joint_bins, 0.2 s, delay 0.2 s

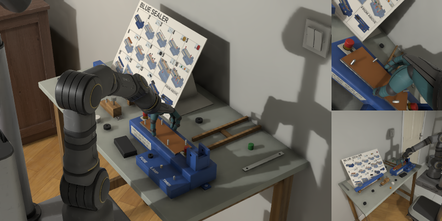R joints -41 -5 -6 127 -40 32 64, 406 181 75, 0 0 -100, 100 1 0, 57, tips 13 4 104, 18 74 105, 3 74 105. Torso joints 418. Base. Camera -329 -973 1018, 46 71 -54, 84 -54 0

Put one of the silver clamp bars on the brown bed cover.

128 127 128 127 129 129 126 178 128 128 128 128 128 128 128 128 128 128 128 128 128
